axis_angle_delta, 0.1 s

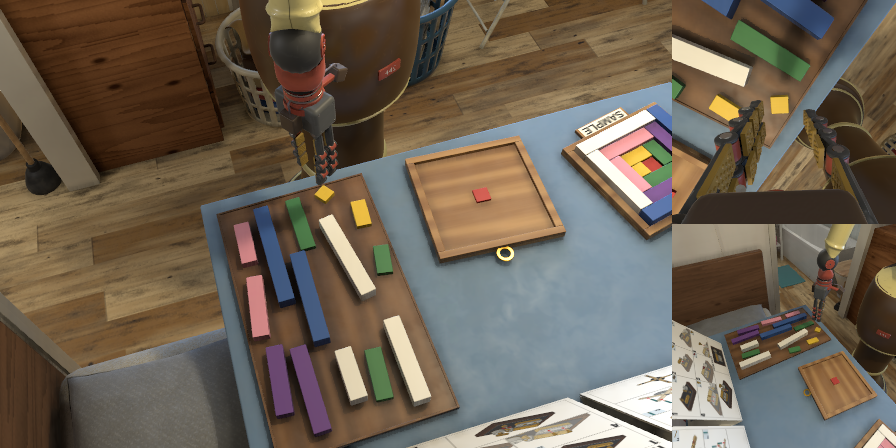R 324 -294 118, 0 0 -100, -98 -20 0, 44. Camera 966 -683 1046, -46 30 -84, 62 78 -6

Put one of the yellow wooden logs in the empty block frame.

position: 0.1 0.2 -1.3
